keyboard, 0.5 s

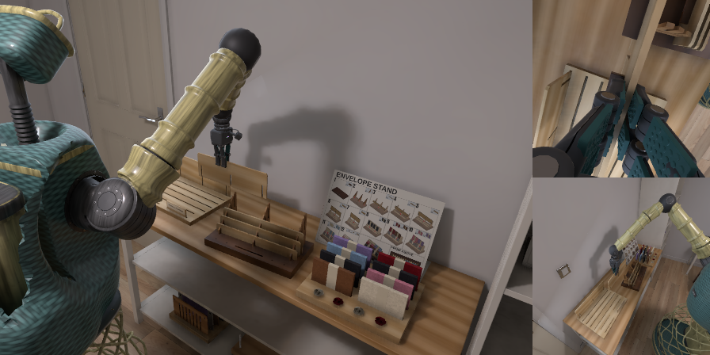R -162 703 1512, -1 100 0, -54 0 -84, 6. Base. Camera 1744, 1 45 89, 100 -3 0

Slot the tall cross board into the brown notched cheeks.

> d69 r41 s85 q1 x6
